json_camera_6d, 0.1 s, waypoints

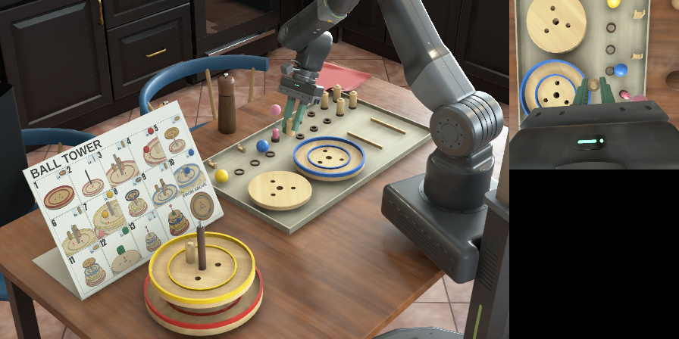R 96 -119 2102, -27 94 19, -79 -33 52, 21. Base. Camera 1152, -1 -84 -55
{"arm": {"position": [0.096, -0.119, 2.102], "rotation": [-0.553, 0.011, -0.833, -0.788, -0.331, 0.518], "gripper": 0.021}, "base": [0.000, 0.000, 0.000]}

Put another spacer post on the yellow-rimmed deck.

{"arm": {"position": [0.079, -0.096, 2.055], "rotation": [-0.538, 0.014, -0.843, -0.800, -0.322, 0.506], "gripper": 0.000}, "base": [0.000, 0.000, 0.000]}
